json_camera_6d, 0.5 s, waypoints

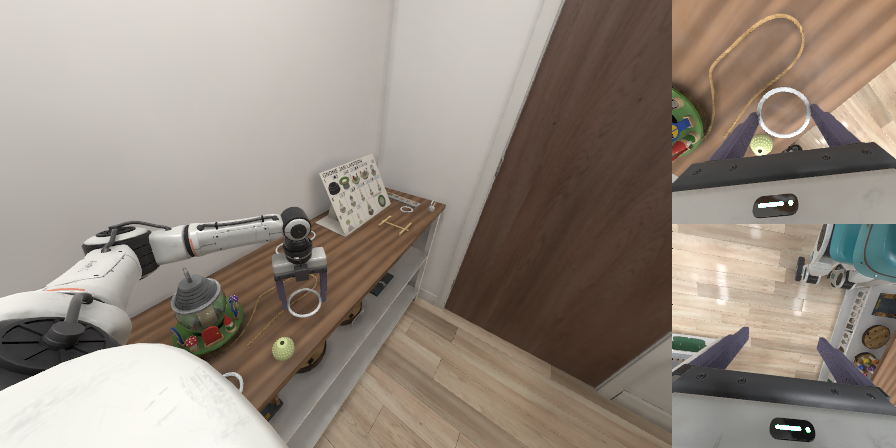R 378 239 17, 0 85 53, -76 -34 55, 128. L -90 217 640, 0 84 54, 97 -13 21, 98. Base. Head 40 32. Camera 588, 0 -85 -53
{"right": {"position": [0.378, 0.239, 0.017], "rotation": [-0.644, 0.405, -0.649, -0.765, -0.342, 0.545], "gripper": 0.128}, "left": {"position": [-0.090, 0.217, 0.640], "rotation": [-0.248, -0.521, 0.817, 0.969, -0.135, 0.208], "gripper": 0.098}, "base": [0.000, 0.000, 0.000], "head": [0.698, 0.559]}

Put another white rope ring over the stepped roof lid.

{"right": {"position": [0.378, 0.239, 0.017], "rotation": [-0.644, 0.406, -0.649, -0.765, -0.342, 0.546], "gripper": 0.128}, "left": {"position": [-0.203, 0.103, 0.541], "rotation": [-0.247, -0.516, 0.820, 0.969, -0.131, 0.209], "gripper": 0.088}, "base": [0.000, 0.000, 0.000], "head": [0.697, 0.559]}
